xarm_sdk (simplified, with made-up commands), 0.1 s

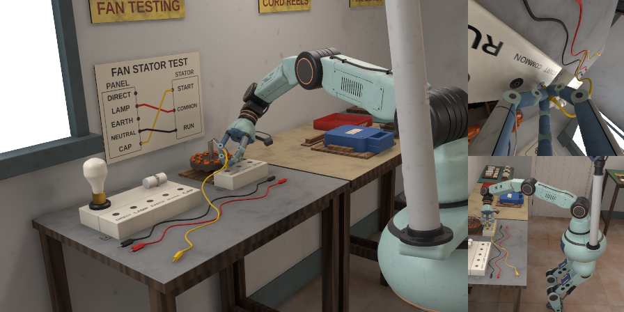R 601 -46 69, -10 72 -68, -11 67 73, 0, tips 0 -4 142, 9 2 144, -10 2 144. Base. Camera -407 1021 517, 65 -71 -28, -74 -67 -5
arm.set_servo_cartesian([601.0, -46.4, 69.4, 132.9, 0.5, -171.3])
arm.set_gripper_position(0)
arm.move_thumb(0.0, -4.4, 141.9)
arm.move_index(9.4, 2.5, 144.0)
arm.move_middle(-9.6, 2.4, 144.0)
base.move(0.0, 0.0, 0.0)

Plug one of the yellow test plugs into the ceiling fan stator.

arm.set_servo_cartesian([601.1, -46.4, 64.1, 132.9, 0.5, -171.3])
arm.set_gripper_position(195)
arm.move_thumb(0.0, 16.0, 126.0)
arm.move_index(-24.6, -14.5, 112.0)
arm.move_middle(24.4, -14.1, 112.0)
base.move(0.0, -0.2, 0.0)
